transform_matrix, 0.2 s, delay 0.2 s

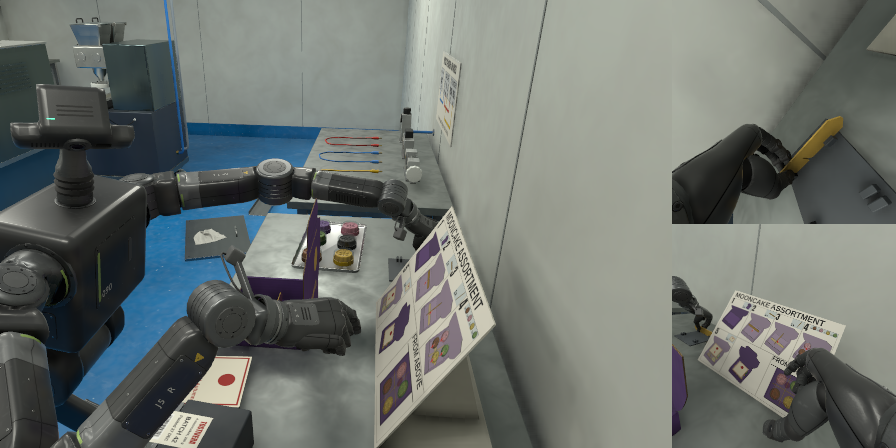R 562 -178 172, 18 49 -85, 93 19 31, 48, tips 15 4 125, 15 90 126, 6 44 74, -10 41 66, -21 39 60. L 773 375 32, 0 34 -94, -100 0 0, 0, tips 15 -39 124, 24 -53 125, 6 -52 125, -9 -41 63, -21 -39 57. Base. Camera 618 -791 656, -7 90 -42, 100 9 2
right matrix: -0.318 0.930 0.184 0.562 0.850 0.193 0.490 -0.178 0.420 0.312 -0.852 0.172; gripper: 0.048; thumb: 0.015 0.004 0.125; index: 0.015 0.090 0.126; middle: 0.006 0.044 0.074; ring: -0.010 0.041 0.066; little: -0.021 0.039 0.060
left matrix: 0.004 -1.000 -0.003 0.773 -0.939 -0.004 0.343 0.375 -0.343 0.001 -0.939 0.032; gripper: 0.000; thumb: 0.015 -0.039 0.124; index: 0.024 -0.053 0.125; middle: 0.006 -0.052 0.125; ring: -0.009 -0.041 0.063; little: -0.021 -0.039 0.057
base: 0.000 0.000 0.000

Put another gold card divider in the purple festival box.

right matrix: -0.318 0.930 0.184 0.562 0.850 0.193 0.490 -0.178 0.421 0.313 -0.852 0.172; middle: 0.006 0.044 0.075; little: -0.021 0.039 0.059
left matrix: 0.004 -1.000 -0.003 0.773 -0.940 -0.005 0.342 0.374 -0.342 0.001 -0.940 0.056; thumb: 0.016 -0.049 0.120; index: 0.022 -0.048 0.123; middle: 0.006 -0.045 0.122; ring: -0.010 -0.041 0.060; little: -0.021 -0.040 0.054
